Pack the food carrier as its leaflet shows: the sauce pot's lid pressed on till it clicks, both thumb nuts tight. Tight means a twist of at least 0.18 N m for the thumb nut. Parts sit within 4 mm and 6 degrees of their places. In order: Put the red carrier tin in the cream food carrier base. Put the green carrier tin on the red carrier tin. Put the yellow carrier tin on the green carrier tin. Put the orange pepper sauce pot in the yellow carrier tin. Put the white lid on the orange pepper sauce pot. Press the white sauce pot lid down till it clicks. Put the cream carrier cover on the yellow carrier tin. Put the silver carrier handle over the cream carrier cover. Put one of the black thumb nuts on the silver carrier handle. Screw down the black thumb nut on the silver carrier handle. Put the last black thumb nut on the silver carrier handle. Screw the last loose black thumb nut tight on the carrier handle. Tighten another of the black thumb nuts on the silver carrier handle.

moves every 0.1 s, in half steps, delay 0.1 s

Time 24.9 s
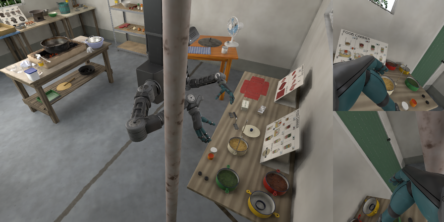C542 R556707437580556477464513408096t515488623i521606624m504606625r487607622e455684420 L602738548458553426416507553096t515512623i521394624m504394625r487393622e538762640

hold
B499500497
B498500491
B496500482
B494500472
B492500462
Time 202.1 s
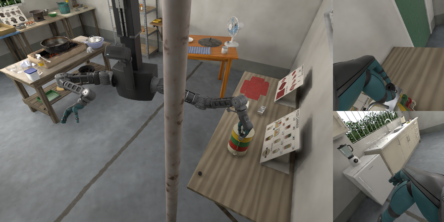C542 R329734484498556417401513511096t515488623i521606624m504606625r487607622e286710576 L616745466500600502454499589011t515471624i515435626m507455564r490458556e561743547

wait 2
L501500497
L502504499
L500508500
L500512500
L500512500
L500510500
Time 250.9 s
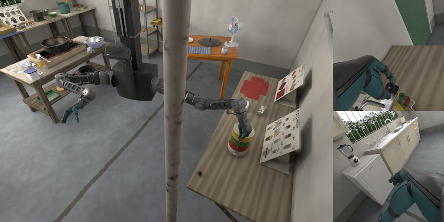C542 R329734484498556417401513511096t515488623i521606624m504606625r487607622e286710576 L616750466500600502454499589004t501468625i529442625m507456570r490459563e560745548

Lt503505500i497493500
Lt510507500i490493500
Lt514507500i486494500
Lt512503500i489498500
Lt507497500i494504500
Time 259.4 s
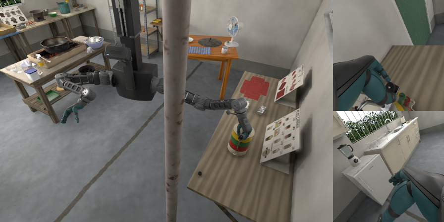C542 R329734484498556417401513511096t515488623i521606624m504606625r487607622e286710576 L616750466500600502454499589018t515476624i515431626m507456572r490460564e560746548

L500498500t500505500i499495500
L500480500
L500458500
L500446500
L500450500
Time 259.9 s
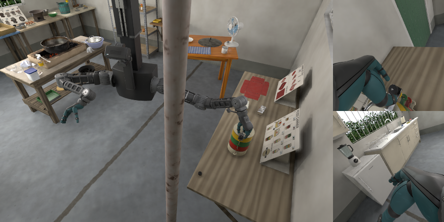C542 R329734484498556417401513511096t515488623i521606624m504606625r487607622e286710576 L616743466500600502454499589025t515481624i515426626m507457574r490460566e561742546

L500468500
hold
hold
hold
L480512490500506500500
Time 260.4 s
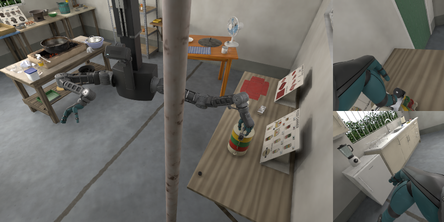C542 R329734484498556417401513511096t515488623i521606624m504606625r487607622e286710576 L616739465500600502455499589025t515481624i515426626m507457574r490460566e562739546

L456526476500512500500
L434540467500518500500
L422546460500522500500
L417550458501524502500
L416552456501524502500e489526506
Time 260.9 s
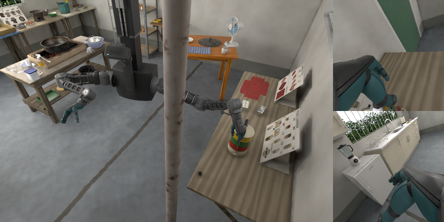C542 R329734484498556417401513511096t515488623i521606624m504606625r487607622e286710576 L599749457501600502470498595025t515481624i515426626m507457574r490460566e559747546

L419554457499524503500e489526506
L421558458498524501500e490524501
L422562460500524500500
L424562460501526502500
L426566461499526503500
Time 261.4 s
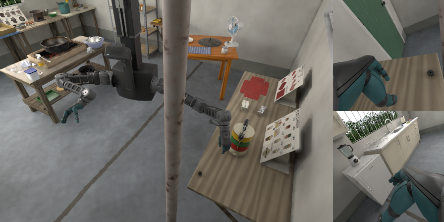C542 R329734484498556417401513511096t515488623i521606624m504606625r487607622e286710576 L578765446501600502492498600025t515481624i515426626m507457574r490460566e556753547

L429568462498524501500
L429572464498524501500
L431572464501524502500
L431572464501524502500
L436568464498522501500
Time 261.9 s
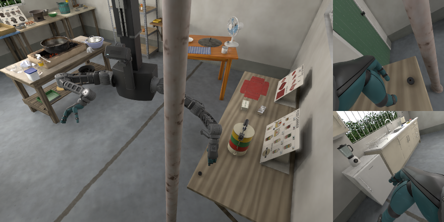C542 R329734484498556417401513511096t515488623i521606624m504606625r487607622e286710576 L557785435500600502517498598025t515481624i515426626m507457574r490460566e553758543

L447556473498518501500
L462540481498512501500
L479522488500508500500
L492510494
hold
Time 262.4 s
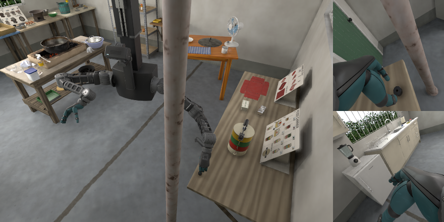C542 R329734484498556417401513511096t515488623i521606624m504606625r487607622e286710576 L549793431500600501526499597025t515481624i515426626m507457574r490460566e550760540

hold
hold
L498518501
L496534499
L496542501
L500538500
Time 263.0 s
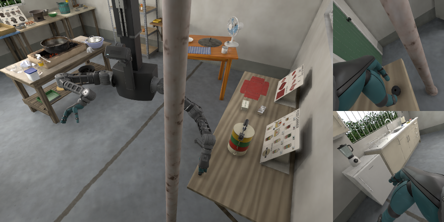C542 R329734484498556417401513511096t515488623i521606624m504606625r487607622e286710576 L549797431500600501526499597025t515481624i515426626m507457574r490460566e548762541

L502532499
L500522500
L500512500
hold
L500500500
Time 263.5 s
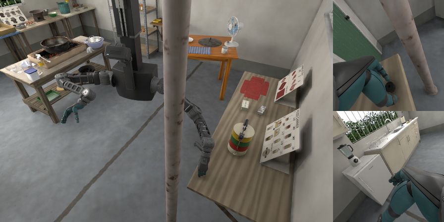C542 R329734484498556417401513511096t515488623i521606624m504606625r487607622e286710576 L549804431500600501526499597025t515481624i515426626m507457574r490460566e547764541

hold
Lt500494500i500506500
hold
Lt500495500i500506500
Lt500496500i500507500
Lt500496500i500507500
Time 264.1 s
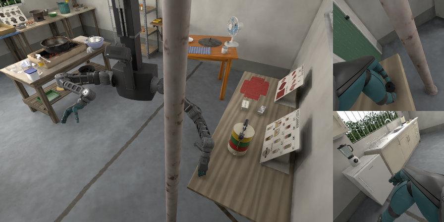C542 R329734484498556417401513511096t515488623i521606624m504606625r487607622e286710576 L549804431500600501526499597016t515475624i515432626m507457574r490460566e547764541

Li501507499
Lt500498500i501504499
Lt500494498i501508497m500500498r500500498
Lt501492498m500500497r500500497
Lt501490498i501508498m500500497r500500497
